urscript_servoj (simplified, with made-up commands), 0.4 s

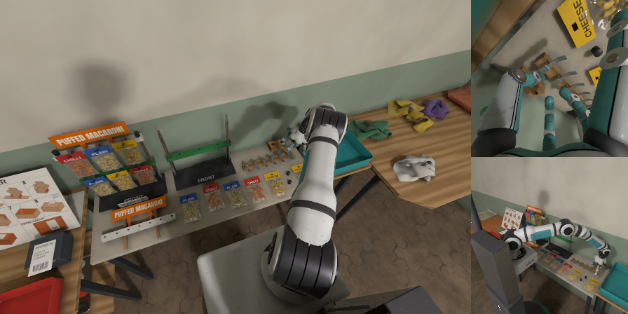R joints 39 76 55 18 51 -140, 631 -385 107, 15 19 -97, 1 98 20, 37, tips 0 -27 146, 113 -36 129, 16 22 147, -16 21 146, -113 -37 129. Torso joints 788. Base. Camera 14 158 1007, 57 -20 -79, -33 -94 0
servoj([0.6825, 1.3213, 0.9549, 0.3203, 0.8940, -2.4370])
rq_move(195)
set_thumb([0.000, -0.027, 0.146])
set_index([0.113, -0.036, 0.129])
set_middle([0.016, 0.022, 0.147])
set_ring([-0.016, 0.021, 0.146])
set_little([-0.113, -0.037, 0.129])
set_torso([0.788])
set_base([0.000, 0.000, 0.0000])

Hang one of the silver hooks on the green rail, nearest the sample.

servoj([0.6800, 1.3881, 0.8667, 0.3214, 0.9060, -2.4359])
rq_move(194)
set_index([0.113, -0.036, 0.130])
set_middle([0.015, 0.022, 0.147])
set_ring([-0.016, 0.022, 0.146])
set_little([-0.112, -0.037, 0.129])
